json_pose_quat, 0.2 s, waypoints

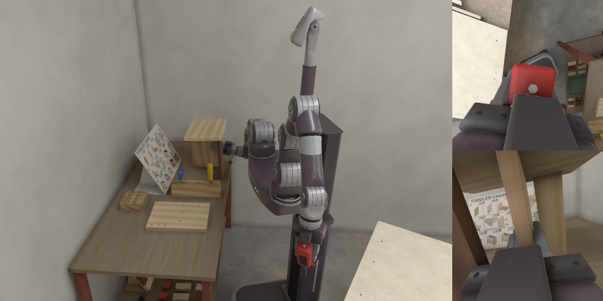R 228 -710 921, 94 -27 20, -27 -96 0, 22. L 87 468 1079, 1 1 -100, 77 -64 0, 46. Base. Camera 498 1293 1908, -16 -88 -45, -98 18 0
{"right": {"position": [0.228, -0.710, 0.921], "rotation": [0.107, 0.626, -0.087, 0.767], "gripper": 0.022}, "left": {"position": [0.087, 0.468, 1.079], "rotation": [0.003, -0.905, -0.426, -0.005], "gripper": 0.046}, "base": [0.000, 0.000, 0.000]}

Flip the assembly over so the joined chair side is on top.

{"right": {"position": [0.227, -0.710, 0.921], "rotation": [0.110, 0.627, -0.085, 0.766], "gripper": 0.045}, "left": {"position": [0.087, 0.469, 1.080], "gripper": 0.036}}
